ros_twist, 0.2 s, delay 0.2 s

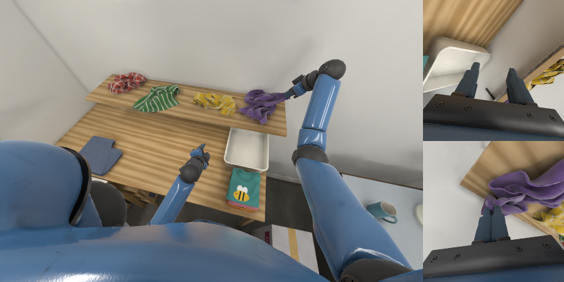R 781 -207 1259, 48 29 -83, -75 62 -22, 5. L 470 146 1070, 82 0 -57, 50 49 71, 50. Base. Camera 101 17 1716, 56 14 -82, 24 -97 0

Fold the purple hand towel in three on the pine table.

right_twist: {linear: {x: -0.033, y: 0.026, z: 0.145}, angular: {x: -0.15, y: -0.40, z: 0.24}}
right_gripper: {position: 0.005}
left_twist: {linear: {x: 0.000, y: 0.000, z: 0.000}, angular: {x: 0.00, y: 0.00, z: 0.00}}
left_gripper: {position: 0.050}
cmd_vel: {linear: {x: 0.000, y: 0.000}, angular: {z: 0.00}}
